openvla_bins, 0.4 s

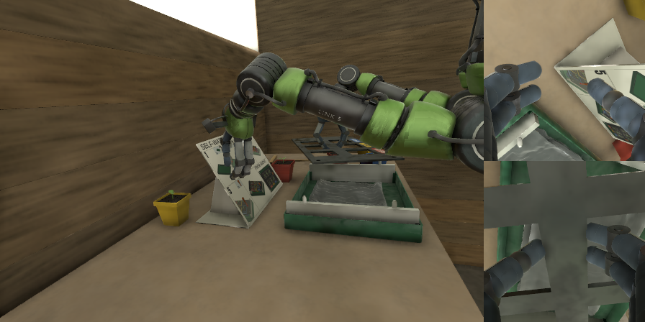R 325 -57 966, 11 97 22, 99 -10 -7, 32, tips 0 -24 145, 12 25 146, -12 25 147. L -22 14 642, -12 87 48, -45 -48 75, 41, tips 0 29 145, 12 -28 147, -12 -28 147. Base. Camera 356, -9 -97 -22

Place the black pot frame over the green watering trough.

128 128 128 128 128 128 35 128 128 128 128 128 128 128 128 128 128 128 128 128 128 128 82 128 128 128 128 128 128 128 128 128 105 190 128
